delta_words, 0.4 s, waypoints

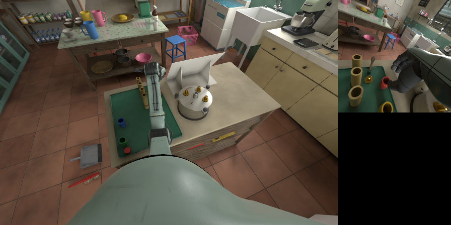R -95 592 708, -14 97 18, 32 -13 94, 38, tips 19 27 148, 31 85 150, 8 85 150, -13 48 80. Base. Head -9 54. Camera 1544, 0 81 59, 100 0 0

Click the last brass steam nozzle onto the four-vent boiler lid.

R left 69 down 102 away 44 tipaway 2 ccw 1 tipleft 2t500501500i500499500m500499500r500500499 B500500500 E500500
